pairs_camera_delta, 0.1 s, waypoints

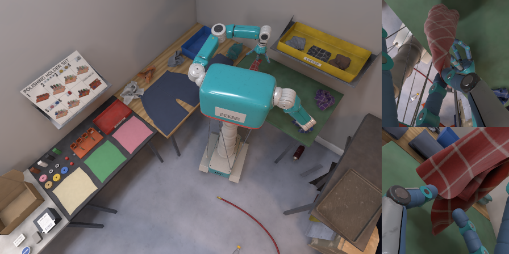R 526 -336 1704, -70 -53 48, 69 -66 28, 28, tips 0 -21 124, 93 0 111, 0 21 123, -94 0 111. L 480 -493 1504, 7 44 90, 51 -79 35, 0, tips 0 3 124, 83 0 119, 0 -5 127, -83 0 119. Base. Camera 2350, -8 -45 -89

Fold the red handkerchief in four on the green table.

R: position x=-11 y=-9 z=+6 rotation rx=-0.1 ry=+0.0 rz=-0.2 grip=+1 thumb thumb_x=+0 thumb_y=+0 thumb_z=+0 index index_x=+3 index_y=+0 index_z=-3 middle middle_x=+0 middle_y=+0 middle_z=+0 ring ring_x=-3 ring_y=+0 ring_z=-3 | L: position x=+0 y=+0 z=+0 rotation rx=+0.3 ry=+0.4 rz=+0.4 thumb thumb_x=+0 thumb_y=-14 thumb_z=-9 index index_x=+2 index_y=+0 index_z=-1 middle middle_x=+0 middle_y=+24 middle_z=-14 ring ring_x=-1 ring_y=+0 ring_z=-2 | base forward=+0 left=+0 turn_left=+0.0
